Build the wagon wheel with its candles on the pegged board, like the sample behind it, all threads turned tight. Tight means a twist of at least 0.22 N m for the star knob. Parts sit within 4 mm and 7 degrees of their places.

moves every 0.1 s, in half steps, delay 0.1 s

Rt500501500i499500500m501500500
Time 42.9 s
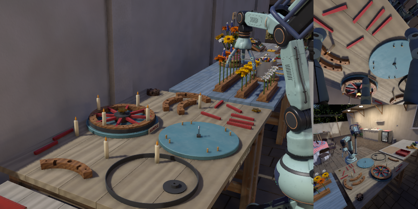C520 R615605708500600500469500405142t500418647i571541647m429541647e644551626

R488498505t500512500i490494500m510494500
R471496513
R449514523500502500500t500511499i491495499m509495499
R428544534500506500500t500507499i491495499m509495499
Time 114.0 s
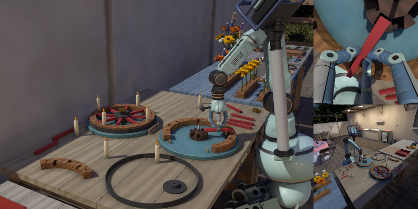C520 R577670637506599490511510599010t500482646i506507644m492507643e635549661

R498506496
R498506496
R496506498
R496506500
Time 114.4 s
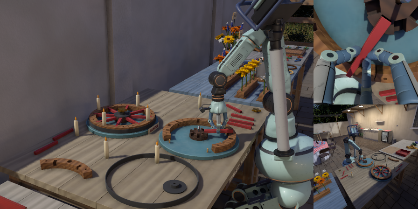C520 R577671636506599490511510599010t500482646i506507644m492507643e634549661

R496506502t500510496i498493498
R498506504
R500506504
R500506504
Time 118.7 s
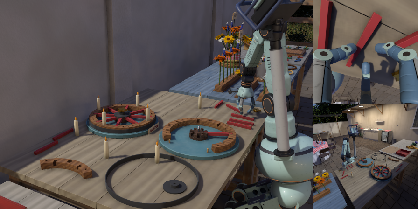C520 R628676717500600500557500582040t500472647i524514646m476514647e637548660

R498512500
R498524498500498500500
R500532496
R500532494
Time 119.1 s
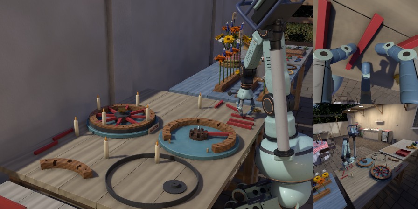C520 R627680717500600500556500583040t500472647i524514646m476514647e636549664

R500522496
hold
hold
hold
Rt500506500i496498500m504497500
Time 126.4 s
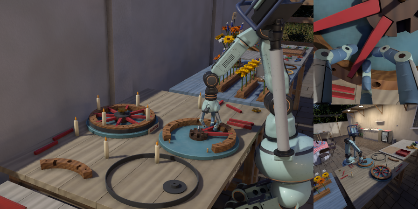C520 R571675653506600493438509578036t500472647i520514646m479514646e628550661

R504472504500496502500
R509452517500492502500
R525452549500484502500
R542466584500474502500
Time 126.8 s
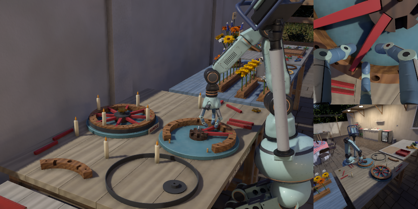C520 R573668656505600493434509575039t500472646i524514646m476514646e637548661

R553482603500466502500
R556496609502460504500
R558504611502456504500
R558504611504452502500
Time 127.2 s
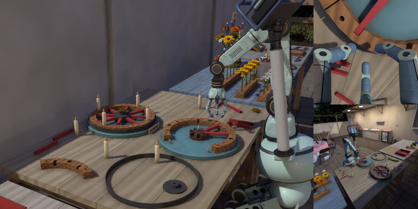C520 R583665678504600494417506555039t500472646i524514646m476514646e645547658

R558506613504450502500
R558506613504448504500
R556506611504446504500
R556506611504446502500
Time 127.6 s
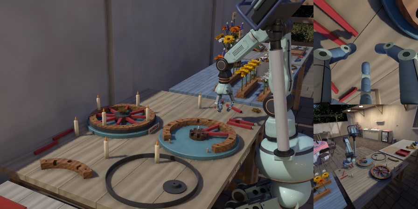C520 R596666702502600495402503521039t500472646i524514646m476514646e641547657

R558506613506448500500
R558506613506450500500
R558506611504454502500
R556506613504458502500
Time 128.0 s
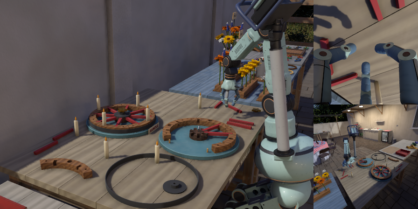C520 R608667726501600498401500483039t500472646i524514646m476514646e634549667

R554514609504462500500
R553524601504466498500
R538538572504478498500
R520546539504488500500
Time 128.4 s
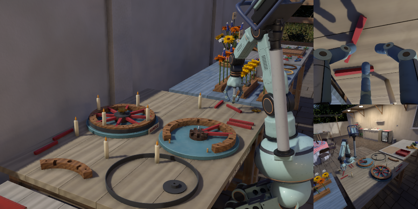C520 R619670748500600499409499458039t500472646i524514646m476514646e631554682

R507532516502494500500
R502514504
hold
hold
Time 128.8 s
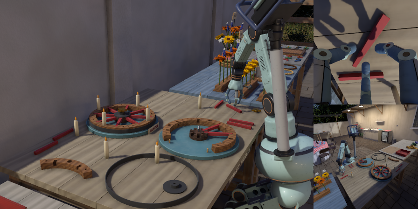C520 R621676751500600500411499455039t500472646i524514646m476514646e631555686

R496512494
R495528488500498500500
R496536492
R500534498
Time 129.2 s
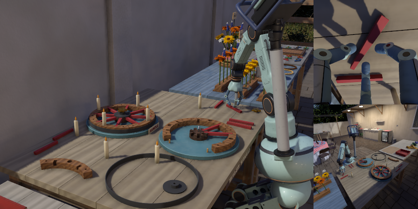C520 R620680749500600500411500454039t500472646i524514646m476514646e630557688

R500520500
hold
hold
R500500500
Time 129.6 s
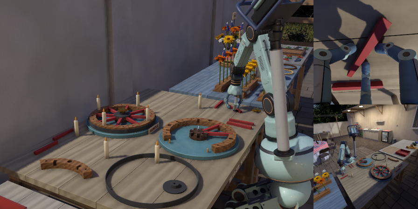C520 R620683749500600500411500454039t500472646i524514646m476514646e629557690

Rt500505500i497498500m503498500
hold
Rt500505500
Rt500505500i497498500m503498500
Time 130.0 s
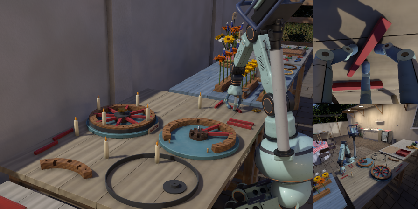C520 R620683749500600500411500454033t500476646i521513646m479512646e629557690

Rt500505500i497498500m503498500
Rt500505500i497498500
Rt500505500i497498500m503498500
Rt500505500i497498500m503498500
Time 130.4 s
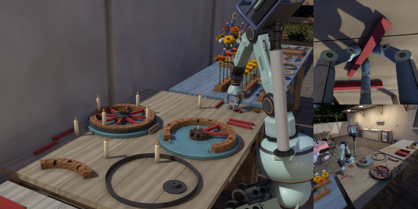C520 R620683749500600500411500454024t500482647i518511646m482511646e629557690

Rt500499500i497498500m503498500
Ri496497500m499501500
Rt500499499i496497500
Ri496497500m498501500
Rt500504499i498498499m504497499
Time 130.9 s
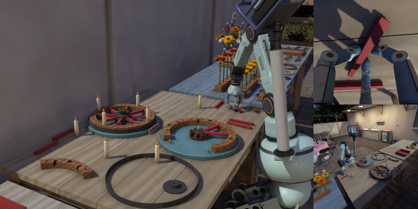C520 R620683749500600500411500454022t500481647i515509647m482511646e629557690

Rt500508497i495496496m509495496
R500496500t500510496i492495494m512493495
R494476492i492494495m508494496
R487454479502504500500t500510496i495493497m503495498
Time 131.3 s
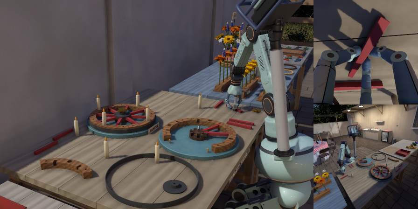C520 R620683749500600500411500454014t500483646i510508644m489509644e629557688

R465450450502508498500i498493499m500495500
R442458423500512498500t500509496i500493499m499495500
R431470408500514498500
R427480402502516498500
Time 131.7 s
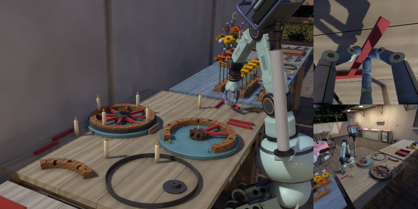C520 R610673737501600501408501460012t500482647i509508644m490508644e631551672

R427484400502518498500i501492498m499494499
R427484400500520498500
R427484402500522498500
R425484402502522498500i502492499m498494500
